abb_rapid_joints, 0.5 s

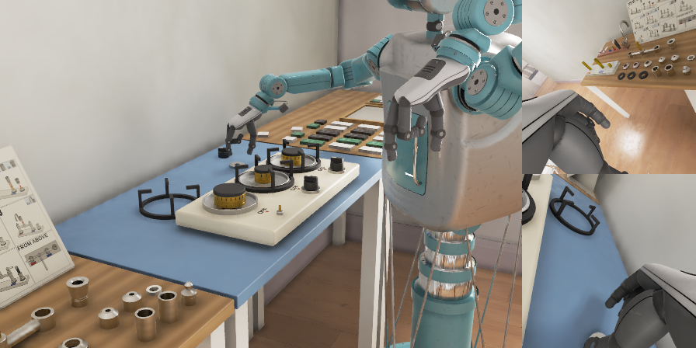R joints -23 69 26 110 70 -47 2, 443 -475 62, 8 2 -100, 99 14 8, 30, tips 15 16 124, 15 78 126, 7 43 74. L joints 35 139 -27 115 122 -43 17, 389 489 343, 0 0 -100, -97 -24 0, 48, tips 15 -3 124, 15 -90 126, 6 -43 74. Torso joints 263. Base. Camera 858 1334 628, -24 -91 -33, -96 26 -2
T_ROB_R: MoveAbsJ [-23.2,68.8,26.2,109.6,69.7,-46.7,1.7], vmax, fine, tool0;
T_ROB_R: g_MoveTo 30.0;
T_ROB_R: Set_thumb [15.3,15.7,124.2];
T_ROB_R: Set_index [14.9,78.0,125.5];
T_ROB_R: Set_middle [6.6,43.4,73.8];
T_ROB_L: MoveAbsJ [34.6,139.2,-26.8,114.9,122.4,-43.5,17.2], vmax, fine, tool0;
T_ROB_L: g_MoveTo 48.2;
T_ROB_L: Set_thumb [15.1,-3.3,124.5];
T_ROB_L: Set_index [15.0,-89.8,125.8];
T_ROB_L: Set_middle [6.2,-43.3,74.0];
Set_torso [262.7];
Set_base [0.0,0.0,0.0];

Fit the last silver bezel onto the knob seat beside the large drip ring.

T_ROB_R: MoveAbsJ [-18.0,69.5,19.0,106.3,56.0,-50.4,22.5], vmax, fine, tool0;
T_ROB_R: g_MoveTo 29.9;
T_ROB_R: Set_thumb [15.3,15.8,124.2];
T_ROB_R: Set_index [14.9,77.8,125.5];
T_ROB_R: Set_middle [6.6,43.5,73.9];
T_ROB_L: g_MoveTo 48.8;
T_ROB_L: Set_thumb [15.1,-3.1,124.4];
T_ROB_L: Set_index [15.0,-90.0,125.8];
T_ROB_L: Set_middle [6.2,-43.6,73.6];
Set_base [-0.1,-0.2,0.0];
